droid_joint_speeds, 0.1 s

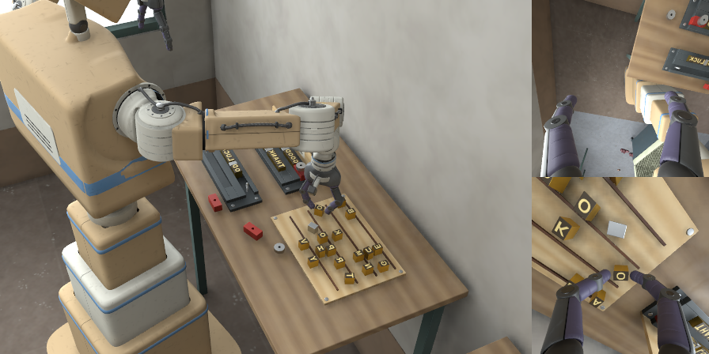R joints 87 34 -115 79 -62 2 20, 427 -319 26, 0 0 -100, -43 90 0, 28, tips 0 -22 146, 0 22 147. L joints 136 41 -123 118 -74 28 -109, 347 299 276, 0 0 -100, 0 -100 0, 126, tips 0 75 146, 0 -74 147. Torso joints 548. Base. Camera -433 -1168 1239, 46 57 -68, 78 -63 0

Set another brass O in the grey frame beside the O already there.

[0.00, 0.00, 0.00, 0.00, 0.00, 0.00, 0.00, 0.87, 0.000, 0.012, 0.000, 0.000, 0.000, 0.000, 0.00, 0.00, 0.00, 0.00, 0.00, 0.00, 0.00, 0.00, 0.000, 0.000, 0.000, 0.000, 0.000, 0.000, 0.000, 0.000, 0.000, 0.00]
